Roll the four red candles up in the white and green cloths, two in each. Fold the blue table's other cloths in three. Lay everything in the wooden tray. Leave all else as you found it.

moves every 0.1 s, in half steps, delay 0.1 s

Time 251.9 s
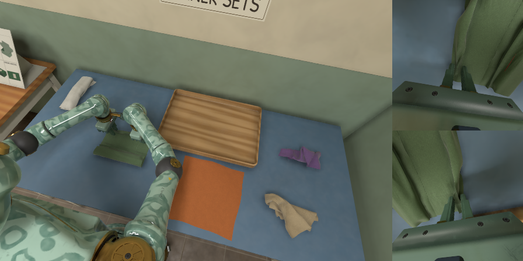C557 R448717372500600501523499597015e486660311 L407720381500600500477500403017e351667337

R500506497500500500497 L499506498500500500495
L498504497
L498506497
hold
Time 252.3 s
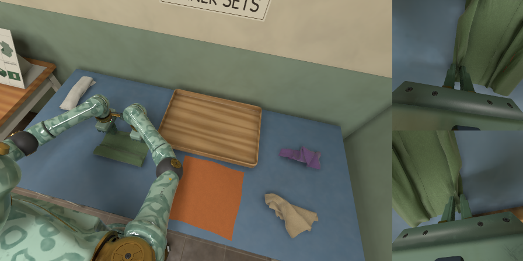C557 R448717372500600501523499597013e487660311 L407720381500600501477501403012e350667337

R500504497497500500497 L499506498500500500497
R499504496497500500506
R500506497 L499506498
hold
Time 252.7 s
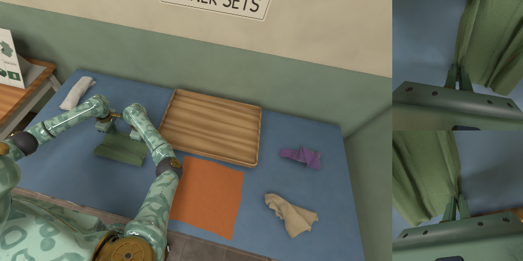C557 R448717372500600500523500597009e486660311 L407720381500600501477501403008e350667337

R500506497500500500506 L499506498500498500497
L498506497
R500504497499500498508 L498506497500500500504
hold
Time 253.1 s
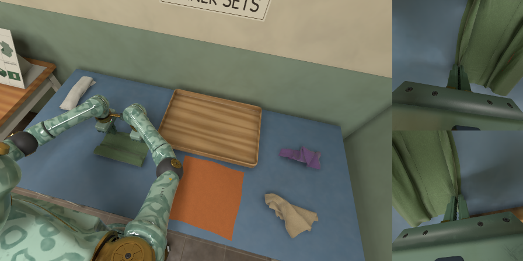C557 R448717372500600501523499597005e487660311 L407720381500600501477501403003e350667336

R500506497500500500506 L499506498500500500495
L499506496
R500506497498500501506
hold
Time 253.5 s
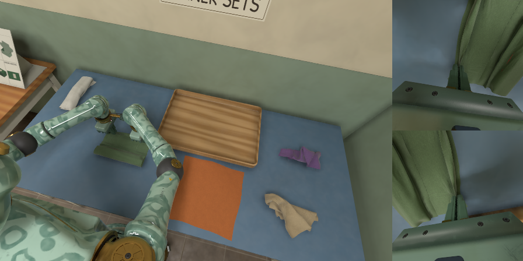C557 R448717371500600501523499597002e487660311 L407720380500600501477501403002e350667336

R500504497499500498500
hold
R499506498
L499504498
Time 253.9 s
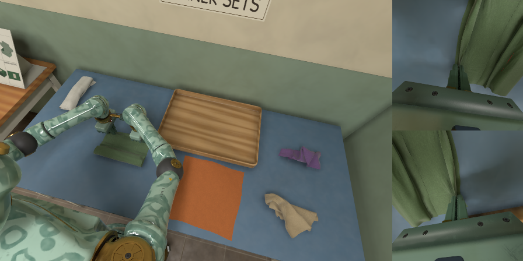C557 R447717371500600501523499597002e487660311 L407720380500600501477501403002e350667336

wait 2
R499498496 L498496497
R500488493 L498486494498500501500
R498474491498500501500 L496472491
R497464490 L495464486498500501500
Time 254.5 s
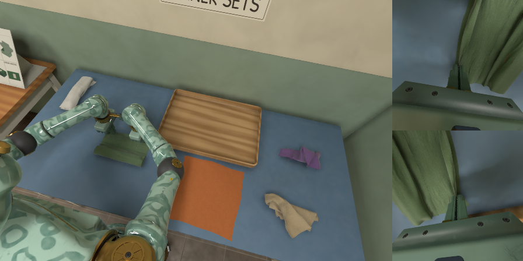C557 R447715370500600500523500597002e488660311 L407717379500600501477500403002e348666337

R497462485 L495462484
R497464482 L494464482
R496464481 L493466478
R496466478 L494466475
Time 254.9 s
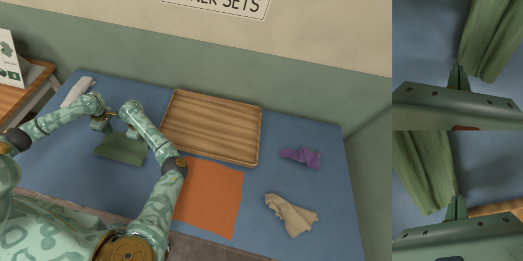C557 R446708367500600500523500597002e491658311 L406710376500600500477500403002e346664338

R494468475 L494468472
R493472473500500500500 L493472470
R494476472504500499500 L492478469502502499500
R493478470506500498500 L492480469506502498500
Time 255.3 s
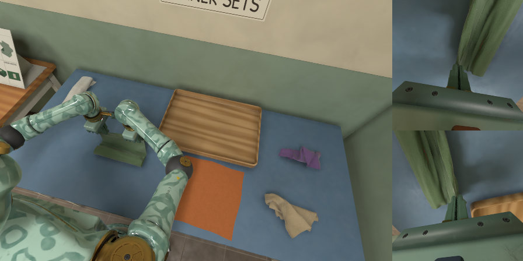C557 R445701361500600501523499597002e496656311 L404703370500600501477501403002e340660339

R494480468508500497500 L492482466506500498500
R492482466509500498500 L491484464507500500500
R491488464507500500500 L490488463507500500500
R491490464506500498500 L492492462509500498500e477506489
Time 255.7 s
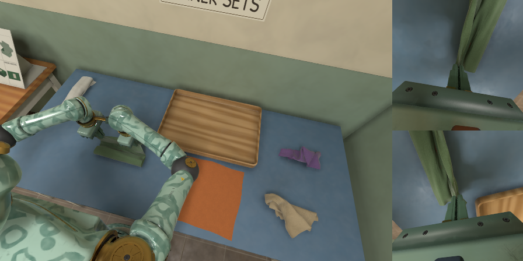C557 R443697354501600508523492597002e501655309 L402699362502600507477508403002e334659338

R491496464508500497500 L492498462509500498500e479512485
R491500464510500497500 L491502464510500497500
R491506464513500498500 L491506464510500497500
R493512463513500498500 L493512463510500497500
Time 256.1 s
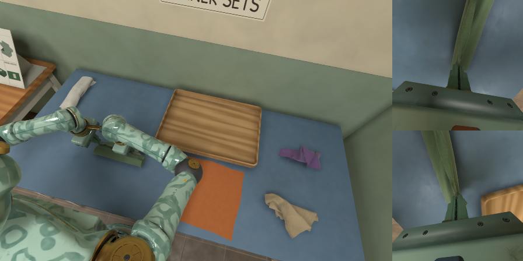C557 R441697346504599515523484596002e503656308 L401699355504599515477516404002e329662335

R492514466510500497500 L492516466510500497500
R494514468510500497500 L494516468513500498500
R492518469512500496500 L492518469513500498500
R493520470512500496500e499526486 L492522469512500499500
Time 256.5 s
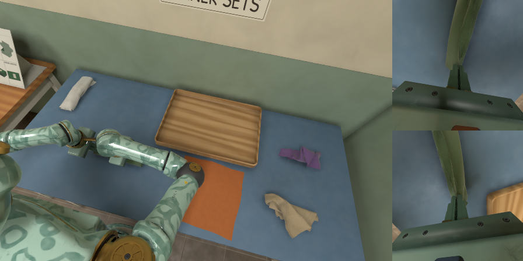C557 R440701339506597524522476594002e504659306 L399703347506597524477525406002e325665330

R494524472510500497500 L494526472510500497500
R495528474510500497500 L494528475510500497500
R495530476510500497500 L493530478509500498500
R495530479 L496530481507500500500
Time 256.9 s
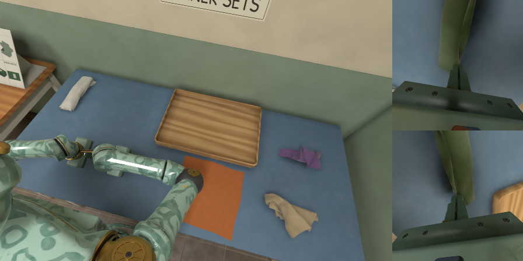C557 R439707333508595531522468592002e504664302 L398709342508595531478532408002e323671324

R497528485503500500500 L498528487504500499500
R498522491 L498520491
L499510496
hold
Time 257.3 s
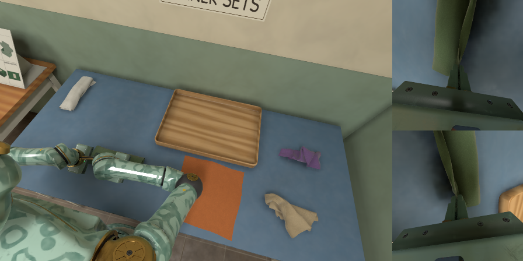C557 R438711331507594533522467592002e504668300 L397713340508594533478534409002e322673321

hold
hold
R499500496502500499500 L499500496
R498500491 L498502491
R497502485 L498504487
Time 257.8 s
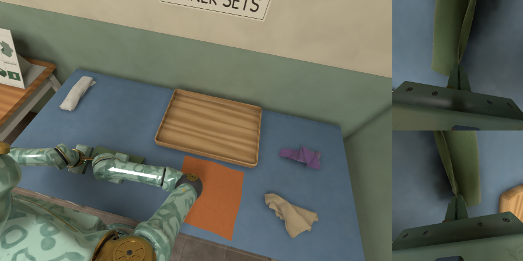C557 R438712331508594533522466592002e504668300 L397714339508594533478534408002e322673321

R497504485 L498506484
R498508487 L497508485
R497510490 L496510488502498499500
R498510491 L498510491
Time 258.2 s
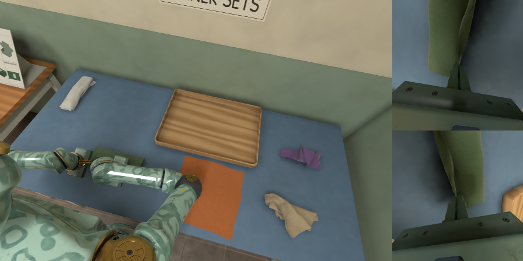C557 R437713328508594533522466592002e503669299 L396716336508594533478534408002e321674319

R498508494502500499500 L499508496
hold
R500502500 L500502500
hold
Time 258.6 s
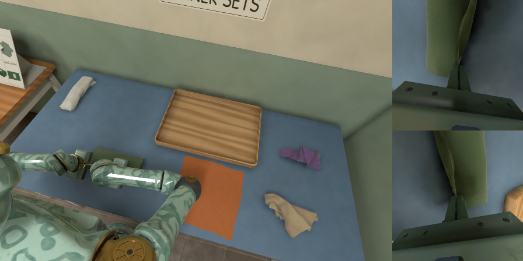C557 R437714327508594534521465591002e503670298 L396717336508594533479534408002e320675318

hold
R499498496500500500510 L499498496500500500510
R500498493 L498498494
R498498491 L497500492
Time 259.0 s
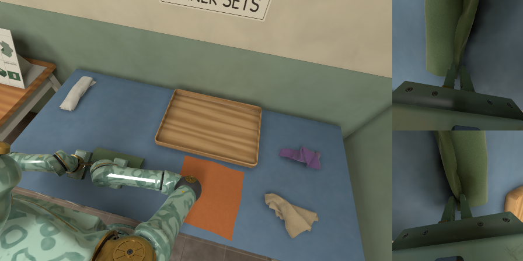C557 R437714327508594534521465591012e503670298 L396717335508594533479534408012e320675318

R498500494498500501506 L497500492500502500506
R498500494 L498498491
R500498493500500500506 L500498493500500500506
R498498491 L500500493
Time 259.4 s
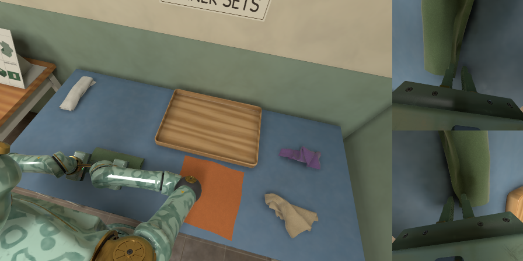C557 R437714325508594533522466592024e503670298 L396717334508594533478534409024e320675318

R497498492 L500500493
L498498494
hold
R502500499
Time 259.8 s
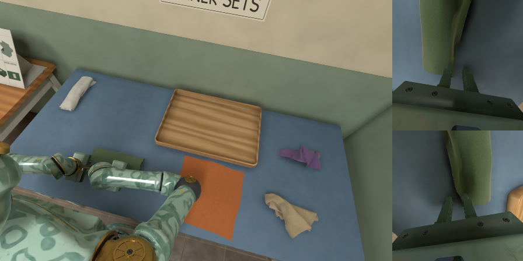C557 R436714324508594533522466591024e502670298 L396717333508594533478534409024e320675317

L500500500
hold
hold
R497492492496500501500 L498492494497500502500
R496482488492500503512 L499482488492500503512
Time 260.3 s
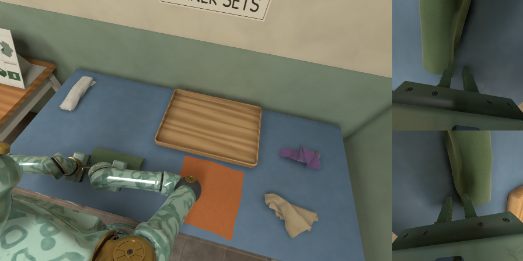C557 R436714324508594533522466592024e503670298 L396717332508594533478534408024e320675318

R498468497486500505500 L499468496486500505500
R502460509481500504519 L502458506482500506511e519480536
R504458519478500504500 L505456516479500505500e521472542
R507460522479502505500 L507460522479500505508e516466543
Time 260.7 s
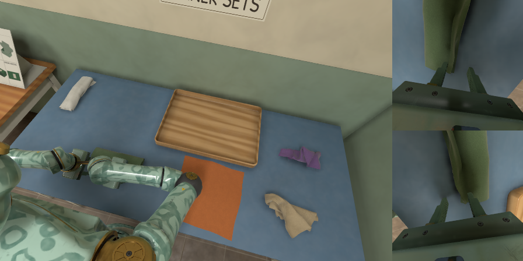C557 R436707324505597522522477595047e504663303 L396709333505597523477523405047e323671324

R508466521484506505500 L508470524483500500500e510474530
R510474517488510504500 L508478521486500495508
R517480513492514503500 L510486517488502491500
R527480510494518502497 L513488518489502488508
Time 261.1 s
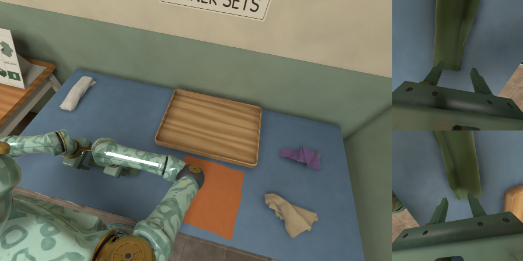C557 R438701328503599512527488596047e505659305 L397704337505599512477512403063e325667329

R538482507494518502500 L516490518491502487500
R544484505492518503500e535488487 L517490517492500489507
R551486502492516503500 L519492516492500489500
R557488500494516502497 L521492515491500487508
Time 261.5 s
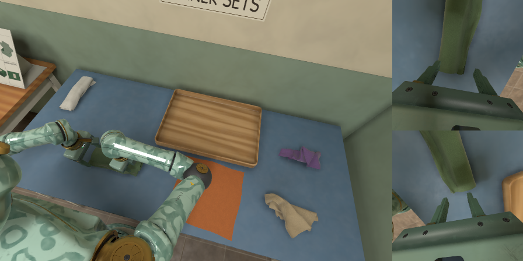C557 R446697330502600506541494591044e513654303 L401702341514599503477506403078e325668328

R562490497494518502500 L519494513491502487500
R565494494494518502500 L519496513492502489503
R557496493494514502500 L517496510493500490500
R542498494496510501500 L514498505495500494500
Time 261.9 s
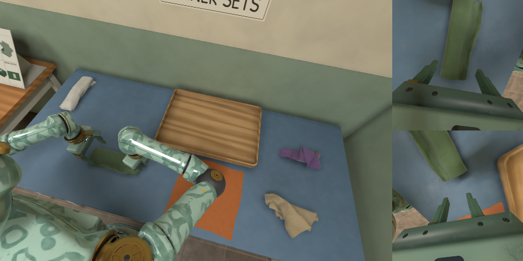C557 R460695329500600501552499585041e524651296 L405701345522597496477501403089e327669328

R522498496e514502485 L507498502
R506500498
R500500500500500500500 L500500500500500500500
hold
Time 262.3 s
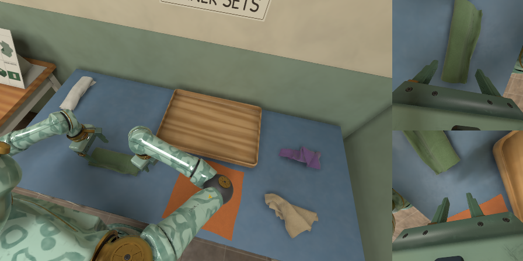C557 R464695329500600500555500584041e525652294 L407701345524597494477500403089e328669328

L502500499500500500497
L508502501499500496500
L520506503498500491491
L530514503498500487500
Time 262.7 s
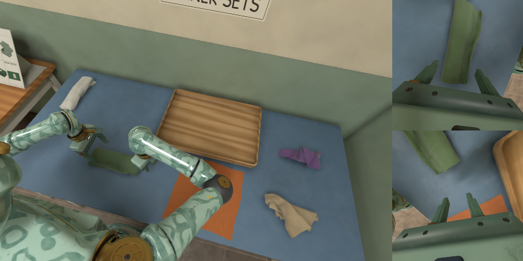C557 R464695329500600500555500584041e525652294 L408701345526596493477500403079e329671327

L536518506497500482493e521536475
L535522504496498481500e522540469
L530526500497498482500
L525528497499500488500
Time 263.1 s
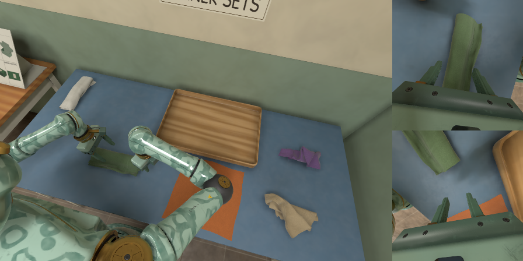C557 R464695329500600500555500584041e525652294 L415706346538592490477499403072e333679322

L520530497
L515536497
L512538496
L508532497
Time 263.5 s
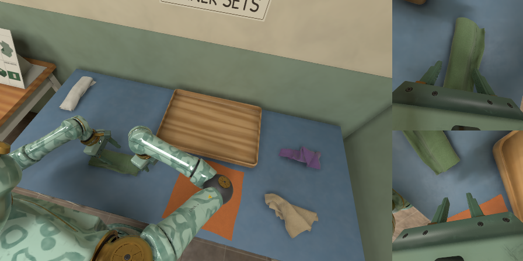C557 R464695329500600500555500584041e525651294 L419713345541591490477500403072e336683318

L504524499
hold
L500502500
L499500498
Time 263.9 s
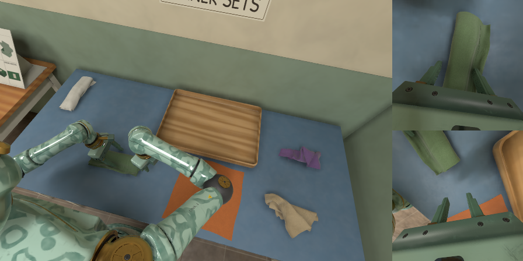C557 R464695329500600500555500584041e525651294 L420718345541591490477500403072e337684317

hold
L499498498500500500496
hold
L502498499
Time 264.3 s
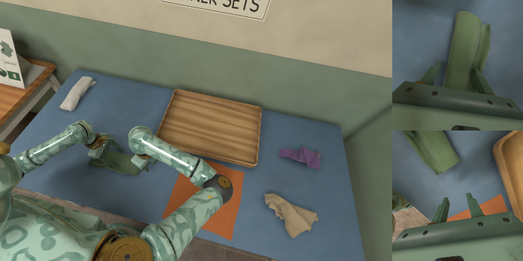C557 R464695329500600500555500584041e525652294 L420718345541591490477500403068e336684316

hold
hold
L500500500500500500496
hold
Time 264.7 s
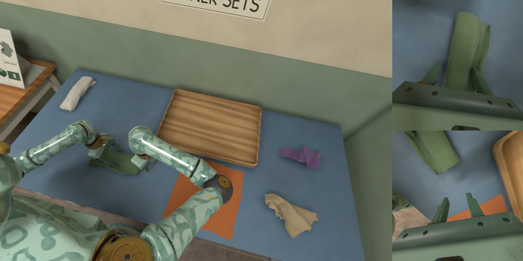C557 R464695329500600500555500584041e525652294 L420718345541591490477500403064e337684317

L499498498
L499498498500500500496
hold
L499500498500500500496
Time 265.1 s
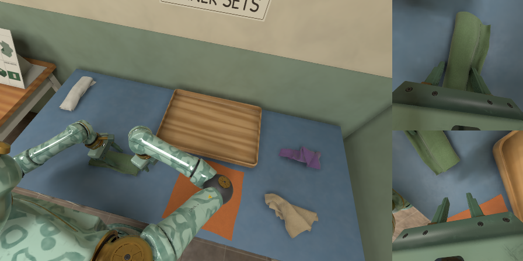C557 R464695329500600500555500584041e525652294 L420718345541591490477500403060e336684317

L500498497
hold
hold
hold
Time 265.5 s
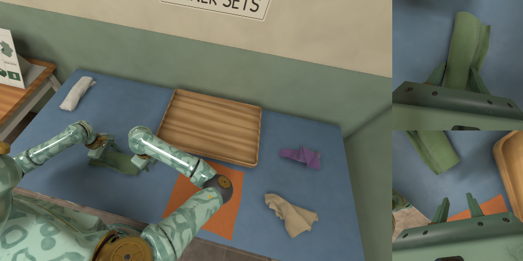C557 R464695329500600500555500584041e525652294 L420718345541591490477500403056e336684316

L500500500500500500497
hold
L499498498500500500497
hold
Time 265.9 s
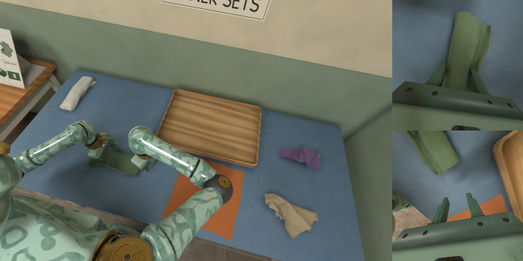C557 R464695329500600500555500584041e525652294 L420718345541591490477500403051e336684317

L500500500500500500497
L500500500
L500500500500500500497
hold
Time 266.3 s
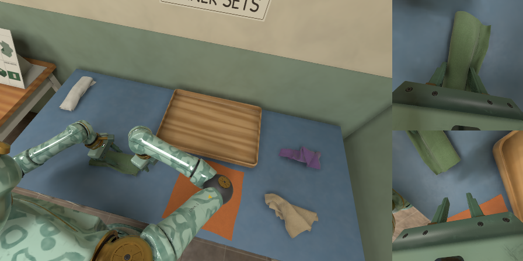C557 R464695329500600500555500584041e525652294 L420718345541591490477499403050e336684317

hold
hold
L499484498
L499468498
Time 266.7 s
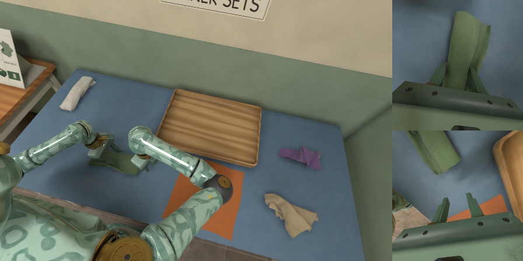C557 R464695329500600500555500584041e525652294 L420716345541591490477499403048e336683317

L499452498502500499497e497486517
L496444498500498500497e495482521
L494452502500494500500
L492468506500490500497
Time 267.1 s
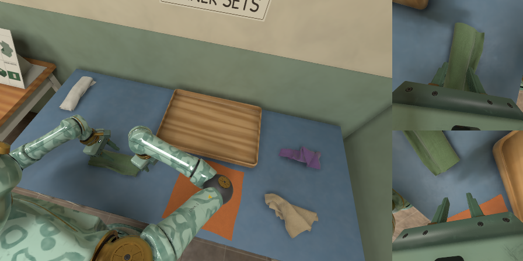C557 R464695329500600500555500584041e525651294 L419706345541591491479500402044e335680321

L491480512500486500500
L492490509500490500497
hold
L500500500500500500497
